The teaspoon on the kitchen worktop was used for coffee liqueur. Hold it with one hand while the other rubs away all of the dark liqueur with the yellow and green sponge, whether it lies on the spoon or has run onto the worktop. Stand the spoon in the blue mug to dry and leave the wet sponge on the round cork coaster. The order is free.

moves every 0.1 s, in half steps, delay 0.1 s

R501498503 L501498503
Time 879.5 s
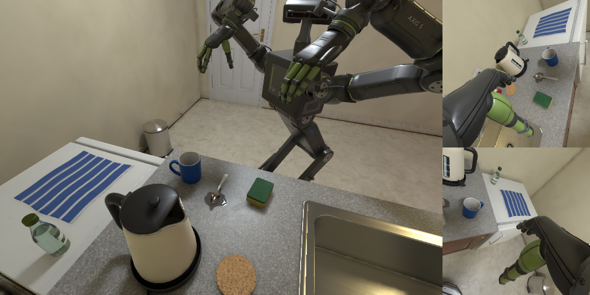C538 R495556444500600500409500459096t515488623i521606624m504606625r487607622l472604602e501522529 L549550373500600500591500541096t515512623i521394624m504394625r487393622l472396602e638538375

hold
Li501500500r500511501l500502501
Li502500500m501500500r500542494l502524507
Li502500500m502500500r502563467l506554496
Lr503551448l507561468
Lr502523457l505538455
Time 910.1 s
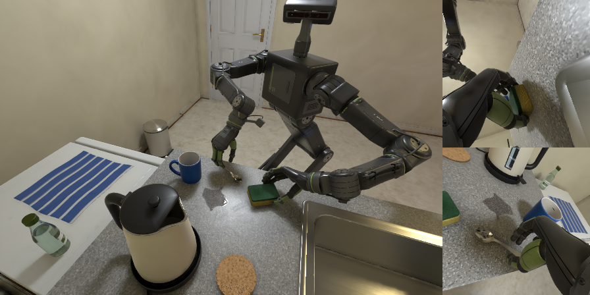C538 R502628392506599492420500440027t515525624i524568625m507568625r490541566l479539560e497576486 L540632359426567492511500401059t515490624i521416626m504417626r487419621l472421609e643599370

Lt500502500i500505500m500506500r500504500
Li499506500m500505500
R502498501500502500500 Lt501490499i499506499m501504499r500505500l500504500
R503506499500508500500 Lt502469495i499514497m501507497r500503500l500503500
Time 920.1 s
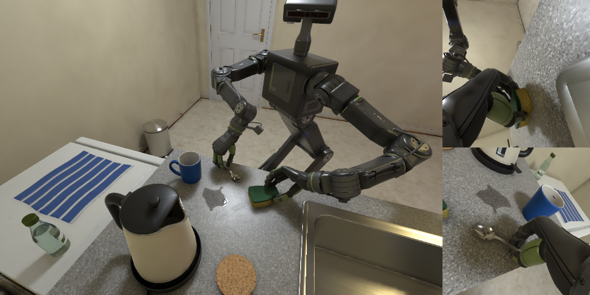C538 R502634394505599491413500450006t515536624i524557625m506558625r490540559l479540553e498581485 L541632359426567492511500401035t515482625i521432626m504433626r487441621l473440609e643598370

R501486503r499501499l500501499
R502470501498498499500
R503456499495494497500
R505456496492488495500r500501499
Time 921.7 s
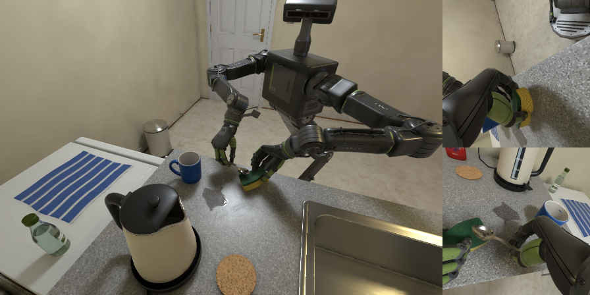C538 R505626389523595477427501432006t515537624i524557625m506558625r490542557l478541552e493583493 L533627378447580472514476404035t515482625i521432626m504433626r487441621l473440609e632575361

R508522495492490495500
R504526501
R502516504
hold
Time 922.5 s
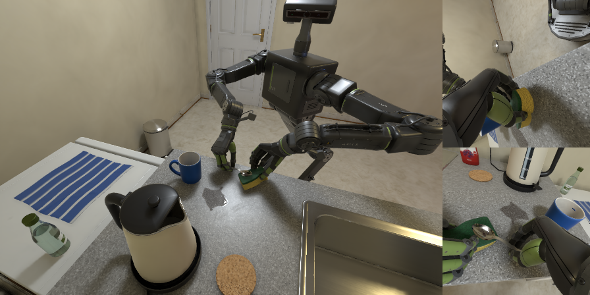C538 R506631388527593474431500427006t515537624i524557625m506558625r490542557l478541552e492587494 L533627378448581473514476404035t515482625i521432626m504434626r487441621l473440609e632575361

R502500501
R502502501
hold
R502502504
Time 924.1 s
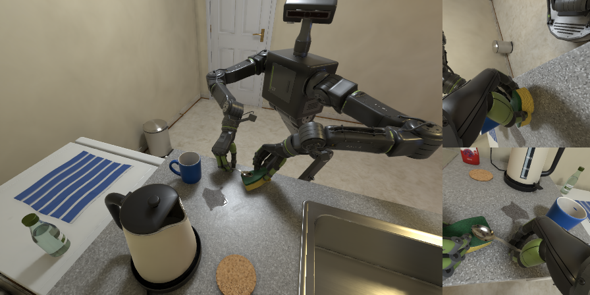C538 R507631388527593474431500427006t515536624i523556625m507557624r490542557l478541552e492587494 L535627377447581473514476404035t515482625i521432626m504434626r487441621l473440609e634579362

R501500503 L481494521
L482498520
Rt500503499m499500500 L491498511
R503498502 L499498502
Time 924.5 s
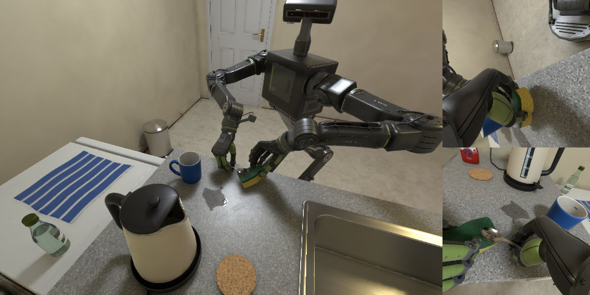C538 R507632388527593474431500427000t516542622i523553624m506554623r490542557l478541552e493588494 L531626381448581473514476404035t515482625i521432626m504434626r487441621l473440609e630572361

Rt499498502i501499501m500499502r500498509l501498508 L505498492
R502500501t499498502 L507496493
Rt499500502i501498501m501498501
R501500503t500503500i500497500m500496500 L501498503
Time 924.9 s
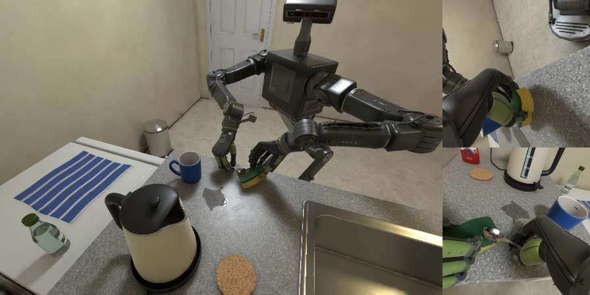C538 R507632388527593474431500427000t515540624i524553625m506554625r490540565l479539559e493588493 L532626379447581473514476404035t515482625i521432626m504434626r487441621l473440609e631574361

Ri500499499m500498499
Rt501508497i499496498m499496498r500500498l500500498
R503500502t501506498i499497499m500497499r500500497
Rt500503499i499498500m500498500r500500497l500500497
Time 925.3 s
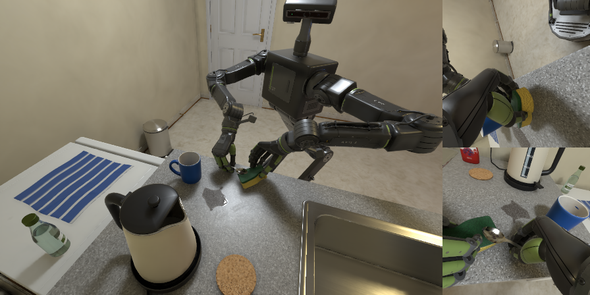C538 R507633388527593474431500427000t515543624i524551625m506551625r490540564l479539558e493588493 L532626379448581473514476404035t515482625i521432626m504434626r487441621l473440609e631574361

R501498503r500500497
Rt500503499r500501498l500501498
Rr500501498e499500497 Le500492500
hold
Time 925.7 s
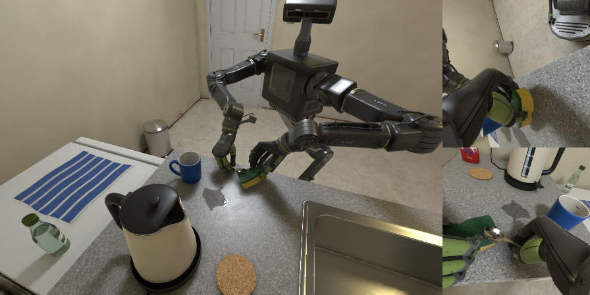C538 R507633388527593474431500427000t515542624i523551625m506551625r490540561l478540556e493588493 L532626379448581473514476404035t515482625i521432626m504434626r487441621l473440609e631574361

Le496484502
L501498506e497474501
Le494466501
Le496460502
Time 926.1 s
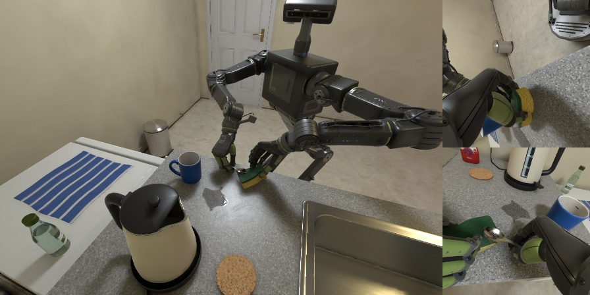C538 R507633388527593474431500427000t515542624i523551625m506551625r490541560l478540555e493588493 L532626379448581472514476404035t515482625i521432626m504434626r487441621l473440609e630568361

L503498499e495460504
L512498493e511490505
L519498489e520512506
L521500490e522502507
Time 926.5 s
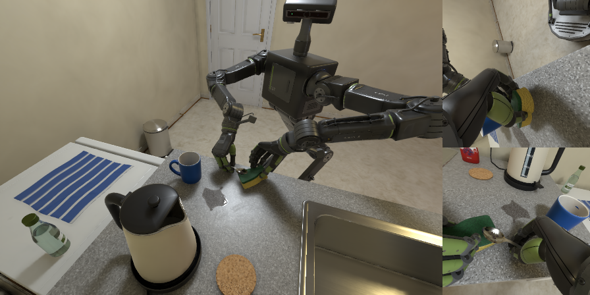C538 R507633388527593474431500427000t515542624i523551625m506551625r490541560l478540555e493588493 L533626378448581472514476404035t515482625i521432626m504434626r487441621l473440609e631563362

Rt501507498i499496499m500497499l501500499 L522500488e518484509
Rr500501498l500501498 L521498485501502498500e513480509
Rm500497498 L518494483507504497500e508490505
R502498501504500505500t501508497m499497498r500501498l500501498 L509488482515506495500
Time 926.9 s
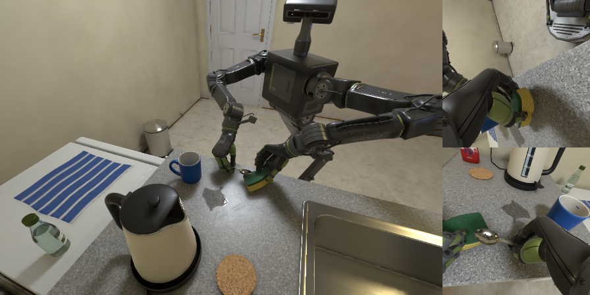C538 R507633388527593474431500427000t515542624i523551626m507551625r490542559l478541554e493588493 L538626375448581474513477403034t515482625i521432626m504434626r487441621l473440609e635560364

R503498499506500509500r500501498 L502482482523508494500
R504498501508500510500l501500498 L500478481529510493500
R503498502509500508500 L500478481533510490500
R502498501509500508500l500500499 L500478481533510490500
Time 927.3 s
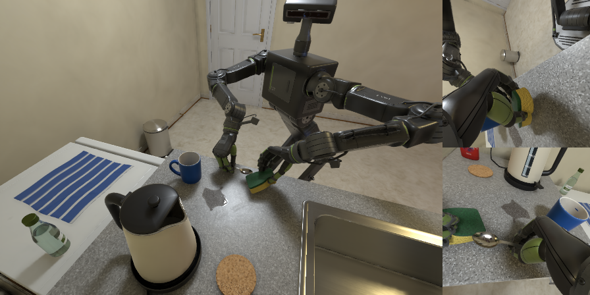C538 R507633388523595478431500427000t515543624i523551626m506550625r490543557l478542552e494586491 L539623371450586490507492401034t515482625i521432626m504434626r487441621l473440609e634569362

R502498501508500510500t501507498 L499478480533512490500
R503498502508500510500 L499478480533512490500
R502498504509500508500 L498478482533512490500
R503498502509500508500 L498478482533512490500
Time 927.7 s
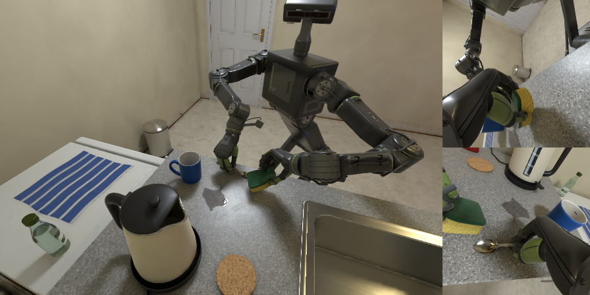C538 R507634387516597484431500428000t515542624i523551626m506550625r490543557l478542551e496584488 L539619367456588517498518402034t515482625i521432626m504434626r487441621l473440609e623593361

R503498502508500510500 L497480483531512489500
R504498501508500510500 L498482484527512491500
R503498502507500507500 L499484490523508494500
R501498503 L501490496512504496500
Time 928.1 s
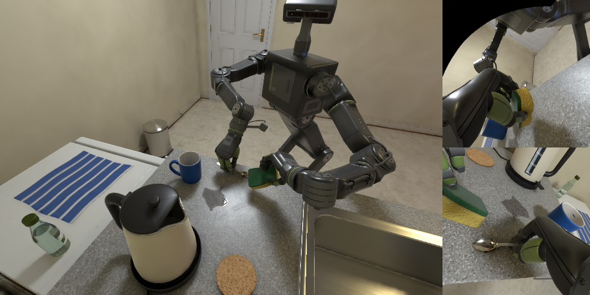C538 R507634387509599491431500428000t515543624i523551626m506550625r490543557l478542551e498581484 L539615363464583542491541409034t515482625i521432626m504434626r487441621l473440609e609600360

hold
hold
hold
Rt500503499i500498499m500499499
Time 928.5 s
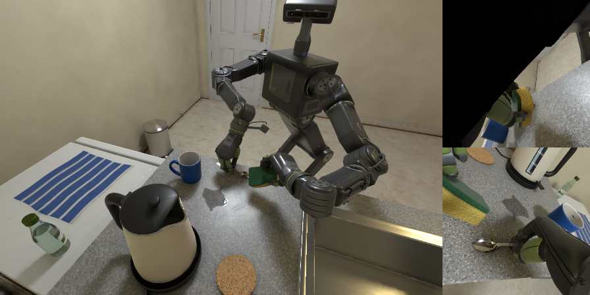C538 R507634388508599493431500428000t515543624i523551626m506550625r490543557l478542551e499581484 L539614363466582547490547412034t515482625i521432626m504434626r487441621l473440609e606601361

Rt500499500i500501500m500501500
Rt500497500i500503500m500503500
Rt500494500i500507500m500506500r500500501l500500501
Rt500486500i500515500m500514500r500500503
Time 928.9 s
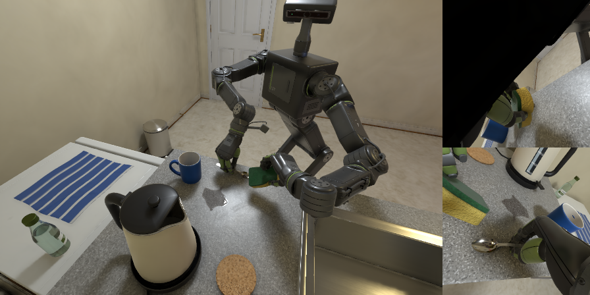C538 R507634387508599493431500428000t515540624i523553625m506553625r490543557l478542551e499581484 L539614362466582547490546412034t515482625i521432626m504434626r487441621l473440609e606601361

Rr500498506l501498505
Rm500509501l500499503
Rr499500503l501497504
Rr500500502l501498503
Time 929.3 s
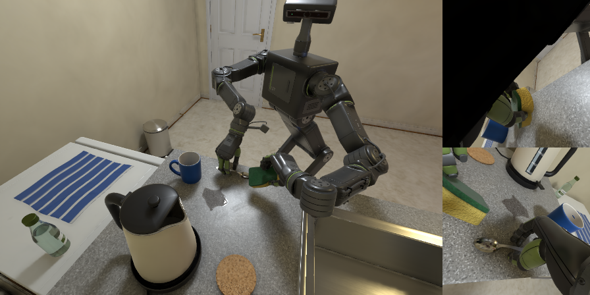C538 R507634387508599493431500428024t515528624i523567626m506566625r490541563l478540555e499581484 L539614362466582547490546412034t515482625i521432626m504434626r487441621l473440609e606601361

Rr500499503l501499503
hold
hold
Rl500501501
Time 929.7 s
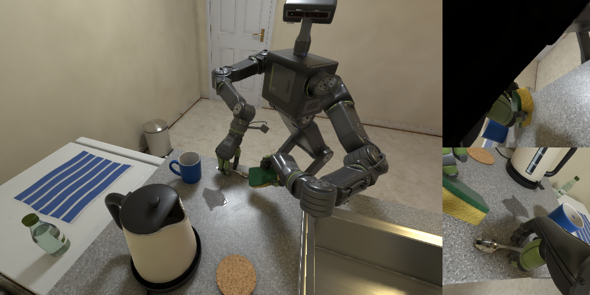C538 R507634387508599493431500428025t515527624i523567626m506567626r490540566l479539558e499581484 L539614362466582547490546412034t515482625i521432626m504434626r487441621l473440609e606601361

hold
hold
hold
R499496504499492502500 L498496525500492500500
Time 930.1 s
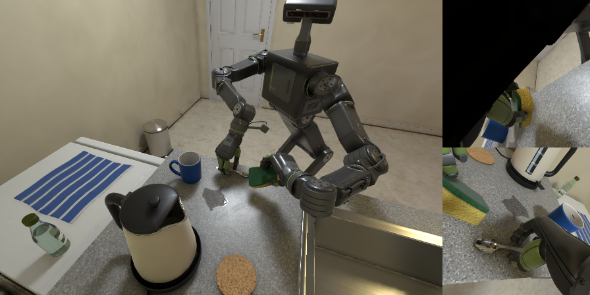C538 R507634387508599493431500428025t515527624i523567626m506567626r490540566l479539559e499581484 L539614362466582547490546412034t515482625i521432626m504434626r487441621l473440609e606601361

R496496507499482502500 L493494548500484500500
R492496509500478500500 L491494561499480502500
R492498509500476500500 L490492563499480502500
R493500507500476500500 L490492563500480500500
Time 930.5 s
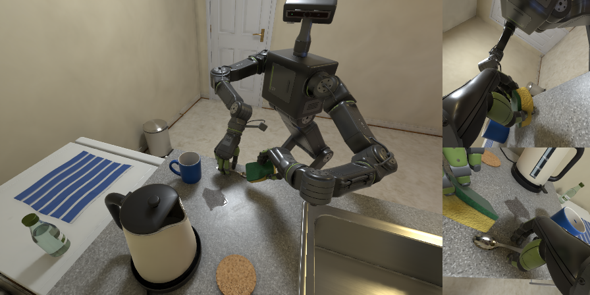C538 R506634388508599493439500421025t515527624i523567626m506567626r490540566l479539559e497581486 L537613370462582543499546411034t515482625i521432626m504434626r487441621l473440609e614601361

R491500506500478500500 L489494560502480501500e551472502
R491500506500480500500 L490494556502480501500e547468502
R496502507500484500500m501501500 L492494549500482500500
R497500505500490500500 L496496531
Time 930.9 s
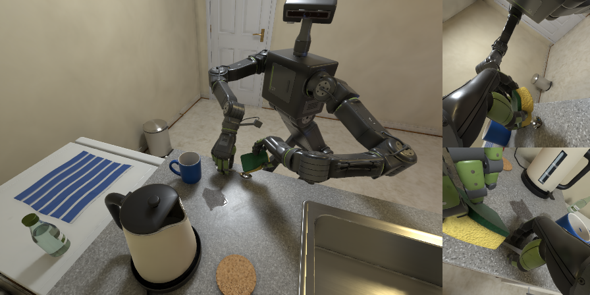C538 R504634389509599495455500411025t515527624i523567626m506566625r490540566l479539559e495582489 L534612384455582536514546412034t515482625i521432626m504434626r487441621l473440609e627594362

L500496512
hold
R501500503
hold
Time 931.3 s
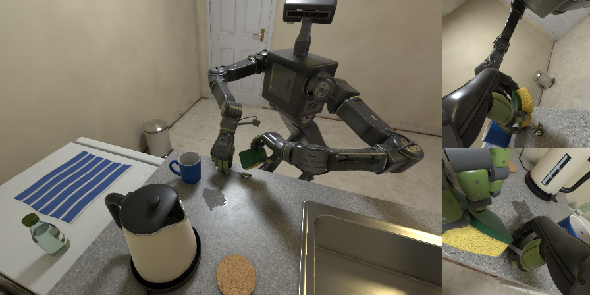C538 R504634389509599496458500409025t515527624i523567626m507566625r490540566l479539559e495582489 L533612386455582535516546413034t515482625i521432626m504434626r487441621l473440609e627593362

hold
Rt500505500i500494500m500496501
hold
Ri500494500m500495500 L501498503
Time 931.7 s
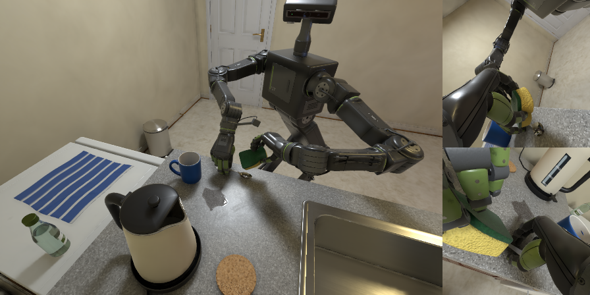C538 R504634389509599495458500409023t515528624i523566626m507566625r490540566l479539559e495582489 L533612386455582535516546413034t515482625i521432626m504434626r487441621l473440609e627593362

Rt500504500i500494500m499494500
Rt500504500i500494500m499495500
Rt500504500i500494500m500495500
Rt500504500i500494500m500495500
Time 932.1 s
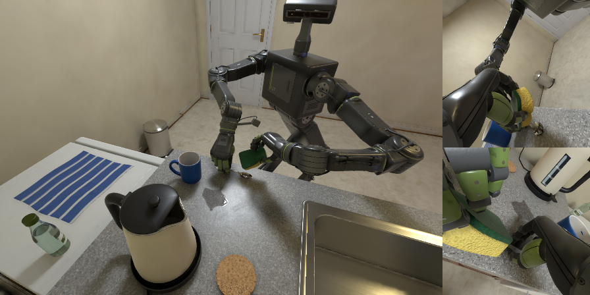C538 R504634389509599495458500409010t515534624i524558626m506559625r490540566l479539559e495582489 L533612386455582535516546413034t515482625i521432626m504434626r487441621l473440609e627593362

Rt500499500i500499499m500495500
Rt500504499i499497499m500499500
R502500504t501509497i499496498m500499498r500501498l500500498
Rt501511497r500500497
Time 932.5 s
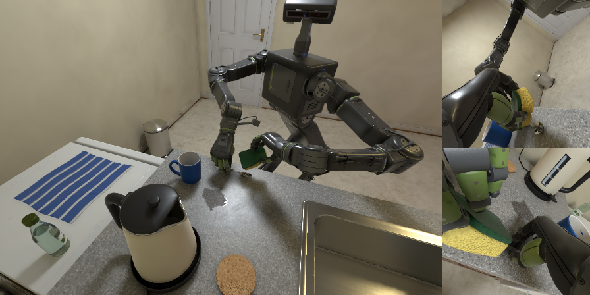C538 R504634389509599495458500409007t515534625i524555626m506556625r490540566l479539559e495582489 L533612386455582535516546413034t515482625i521432626m504434626r487441621l473440609e627593362

Ri499495498m500497498l501500497
Rr500500497
Ri499494498r500500497l501501498
R501500503m499497499r500500497l500500498
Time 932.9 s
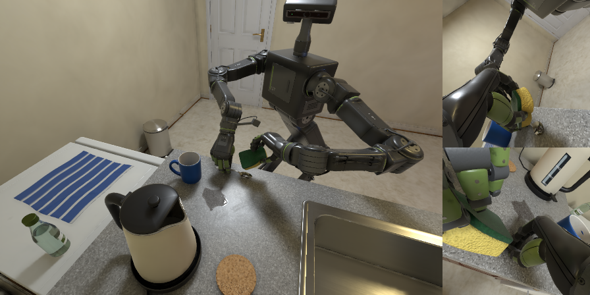C538 R504634390509599496458500409006t515535624i524555626m507557624r490540563l479539556e495582489 L533612386455582535516546413034t515482625i521432626m504434626r487441621l473440609e627593362

hold
Rr500500497l500500498
hold
hold
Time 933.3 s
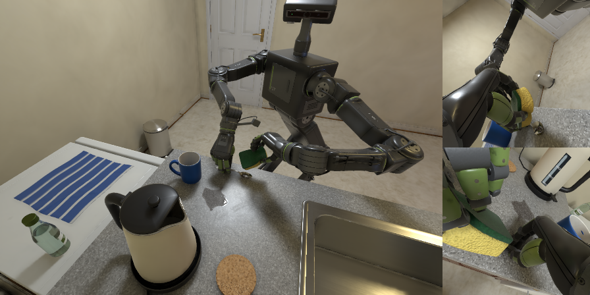C538 R504634389509599496458500409005t515535624i524555626m506557624r490540560l479540554e495582489 L533612386455582535516546413034t515482625i521432626m504434626r487441621l473440609e627593362

Rr500501499l500501499 L498520503
L495542504
L498548503
Rr499501499l500501499 L502540501
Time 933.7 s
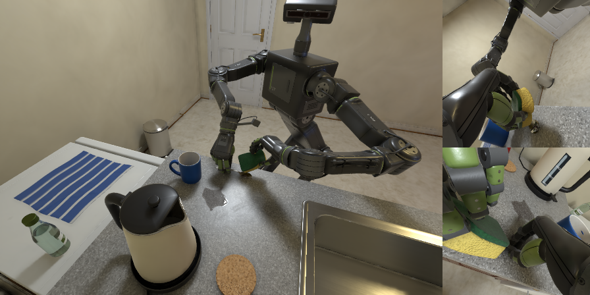C538 R504634389509599496458500409005t515535624i524555626m506557624r490541558l478541552e495582489 L533618386455582535516546413034t515482625i521432626m504434626r487441621l473440609e627597363

R502500504 L512528493499498502500
L521516485e519482500
L510508488e506490499
L489502498
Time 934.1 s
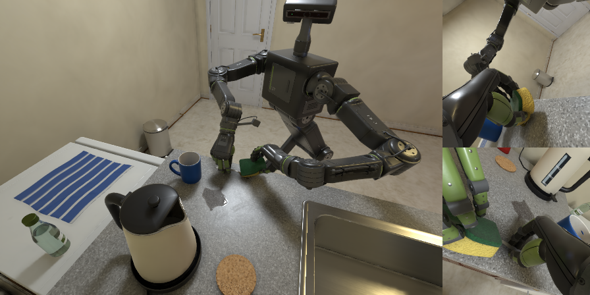C538 R504634389509599495458500409005t515535624i524555626m506557624r490542557l478542552e495582489 L535624384454581535516546413034t514482625i521432626m504434626r487441621l473440609e629596363

L475498510
L471498519
L479498522
L489498521
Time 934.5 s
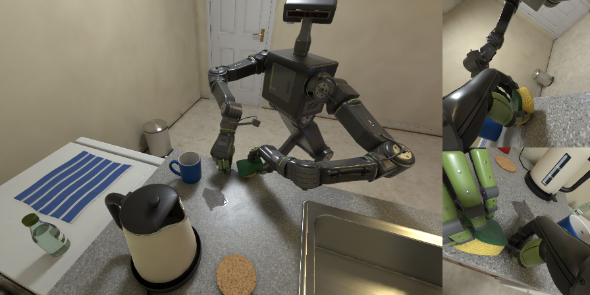C538 R504634390509599496458500409005t515535624i524555626m506556624r490542557l478542552e495582489 L530624386454582535516546413034t515482625i521432626m504434626r487441621l473440609e624601363

L503498517
L518498509
L527498499
Rm500498500r500501500 L530498494
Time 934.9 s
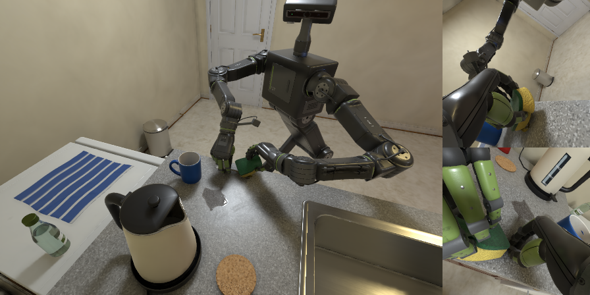C538 R504634390509599496458500409005t515535624i524555626m506556624r490542557l478542552e495582489 L531624388454582535516546413034t515482625i521432626m504434626r487441621l473440609e626600363

L525498490
L517498489e508482498
L501498491e497496498
L487498498
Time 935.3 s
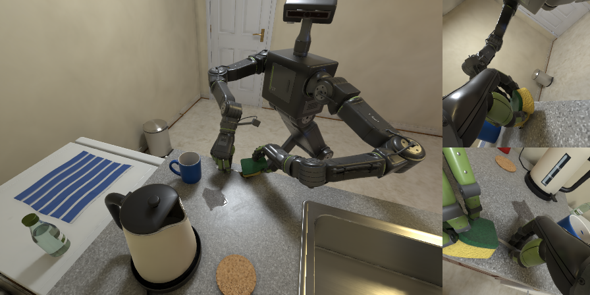C538 R504634390509599496458500409005t515535624i524555626m506556625r490542557l478542552e495582489 L536624386454581535516546413034t514482625i521432626m504434626r487441621l473440609e631594363

L475498510
L471498519
L477498524
L489498521500500500500
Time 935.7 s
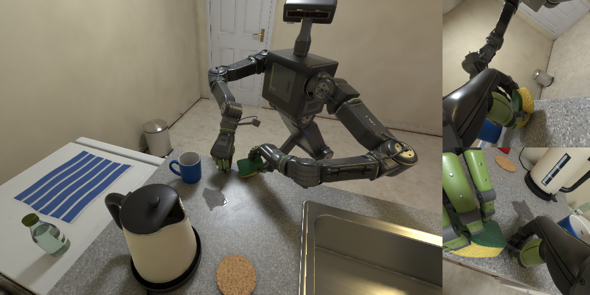C538 R504634390509599496458500409005t515535624i524555626m506556625r490542557l478542552e495582489 L531624388454582535516546413034t515482625i521432626m504434626r487441621l473440609e625600363

L505498515
L518498509
L529500500
R501500503 L532498492
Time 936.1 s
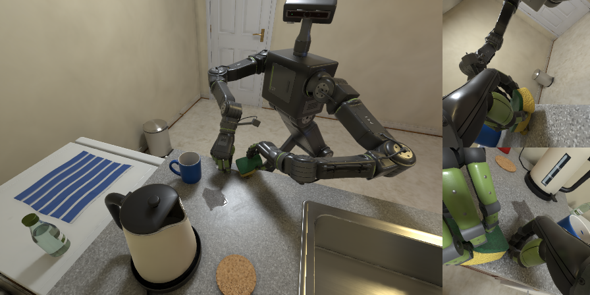C538 R504634390509599496458500409005t515535624i524555626m506556625r490542557l478542552e495582489 L532624390454582535516546413034t515482625i521432626m504434626r487441621l473440609e627599363

L527496489e520468499
L515498488e508480498
L500498493
L486498500
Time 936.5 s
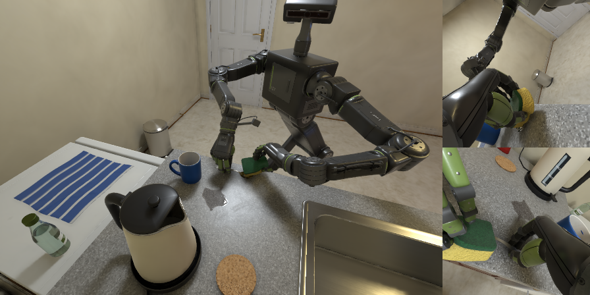C538 R504634390509599496458500409005t515535624i524555626m506556625r490542557l478542552e495582489 L537624387454581535516546413034t514482625i521432626m504434626r487441621l473440609e631593363

L475498510
L473496516
L486482510
L502468497
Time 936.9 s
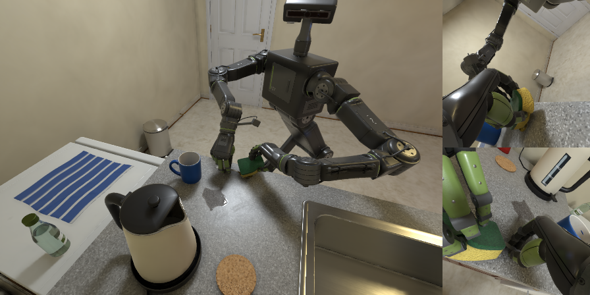C538 R504634390509599496458500409005t515535624i524555626m506556625r490542557l478542552e495582489 L532624388454582535516546413034t515482625i521432626m504434626r487441621l473440609e627598363

L515456484
L523454472
L530460462
L535470458e516480501
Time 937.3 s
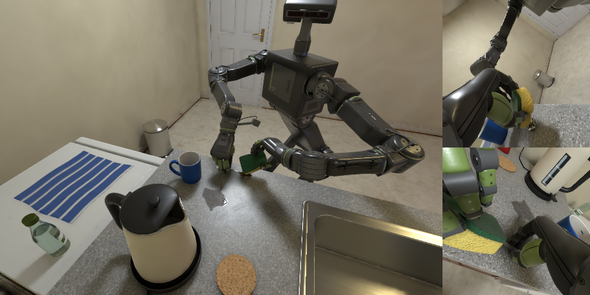C538 R504634390509599496458500409005t515535624i524555626m506556625r490542557l478542552e495582489 L535615384454582535516546413034t515482625i521432626m504434626r487441621l473440609e630590362

L533478460e516500505
L529482466e508514505
L516488482e502514504
hold
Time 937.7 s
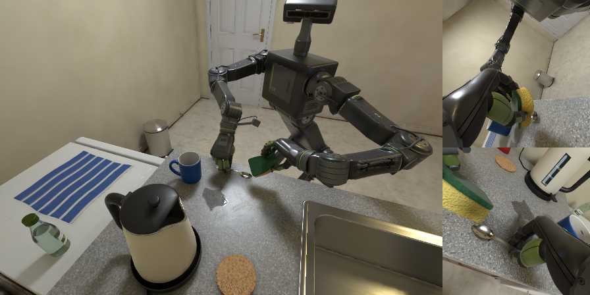C538 R504634390509599496458500409005t515535624i524555626m506556625r490542557l478542552e495582489 L541611376454581535516546413034t515482625i521432626m504434626r487441621l473440609e632591363

hold
hold
L491506521e492518502
L478514538e485538505
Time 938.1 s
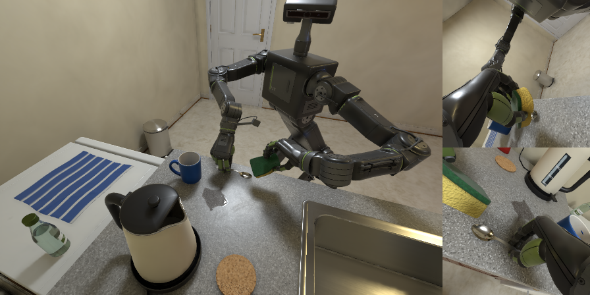C538 R504634390509599496458500409005t515535624i524555626m506556625r490542557l478542552e495582490 L542610375454582535516546413034t515482625i521432626m504434626r487441621l473440609e632592363

L471516548
R501498503 L471516548
L473520545
R502500501 L478528538
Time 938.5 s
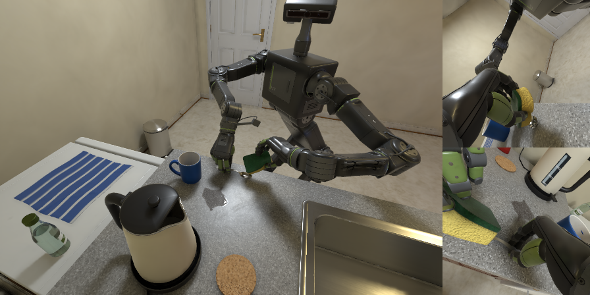C538 R504634390509599496458500409005t515535624i524555626m506556625r490542557l478542552e495582489 L536614384454582535516546413034t515482625i521432626m504434626r487441621l473440609e629598364

L486536525
L498538511
L511528498e511504505
L518518490e516490501
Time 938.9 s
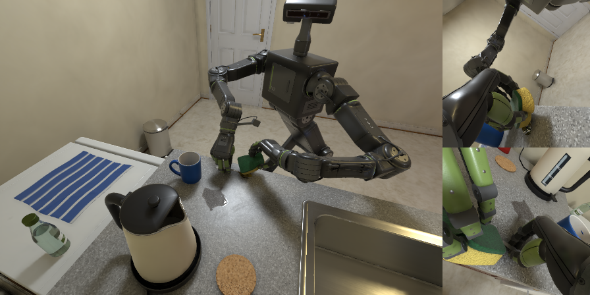C538 R504634389509599496458500409005t515535624i524555626m506556625r490542557l478542552e495582489 L533622389454582535516546413034t515482625i521432626m504434626r487441621l473440609e627604365

L508508491e504496501
R501500503 L491502499
L480498509
L477498514
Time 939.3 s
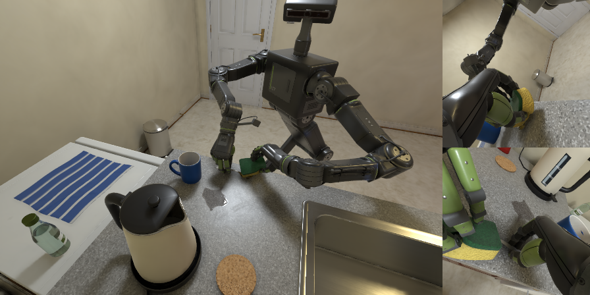C538 R504634389509599496458500409005t515535624i524555626m506556625r490542557l478542552e495582489 L533625387454581535516546413034t514482625i521432626m504434626r487441621l473440609e627604365

L482498517
L491498518
L503498514
L513498509
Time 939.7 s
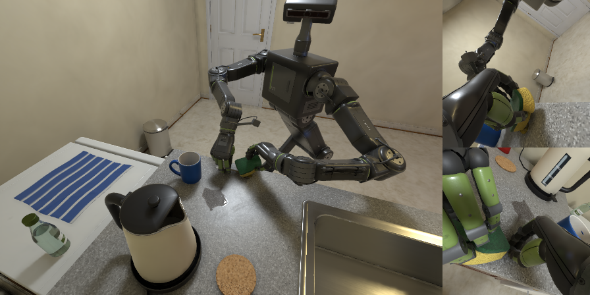C538 R504634389509599496458500409005t515535624i524555626m506556625r490542557l478542552e495582489 L530625390454582535516546413034t515482625i521432626m504434626r487441621l473440609e625606365

L522498500
L525498495
L523498491
L514498490
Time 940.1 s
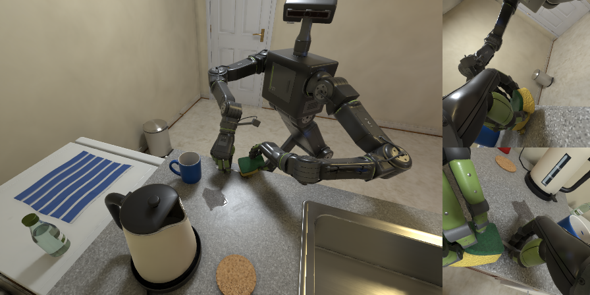C538 R504634389509599496458500409005t515535624i524555626m506556625r490542557l478542552e495582489 L534625390454582535516546413034t515482625i521432626m504434626r487441621l473440609e629603366

L499498494
L488494500e487498494
L491482503
L497466505
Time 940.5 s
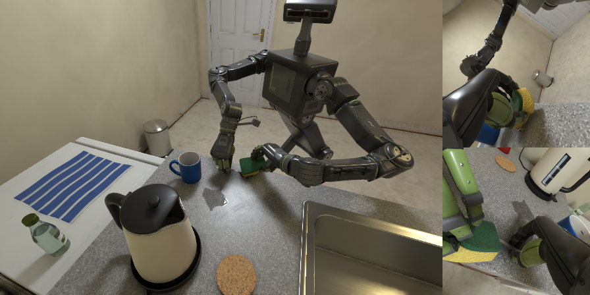C538 R504634389509599496458500409005t515535624i524555626m506556625r490542557l478542552e495582489 L534624388454581535516546413034t514482625i521432626m504434626r487441621l473440609e629603365

L505454496
L514450485
L526458471
L532470461
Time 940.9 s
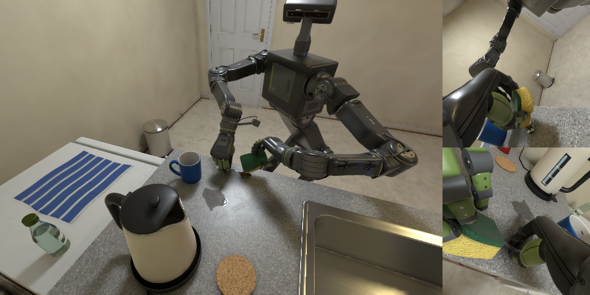C538 R504634389509599496458500409005t515535624i524555626m506556625r490542557l478542552e495582489 L536615386454582535516546413034t515482625i521432626m504434626r487441621l473440609e630597364

L531478460e514480500
L526482467e512486500
L516488482e507492500
hold
